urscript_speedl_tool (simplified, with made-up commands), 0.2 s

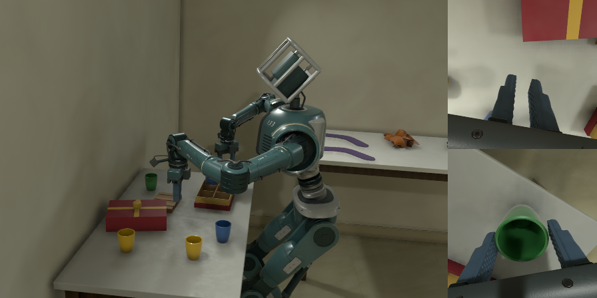R 45 766 2087, 0 100 0, 80 0 60, 60. L -138 692 1537, 0 100 0, 15 0 99, 17. Base. Camera 829, 1 31 95, 100 -5 0

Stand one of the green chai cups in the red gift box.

right: speedl(in_tool([0.000, 0.000, 0.000, 0.00, 0.00, 0.00]), a=5)
right: rq_move(137)
left: speedl(in_tool([0.000, 0.000, 0.000, 0.00, 0.00, 0.00]), a=5)
left: rq_move(216)
set_base([0.000, 0.000, 0.00])
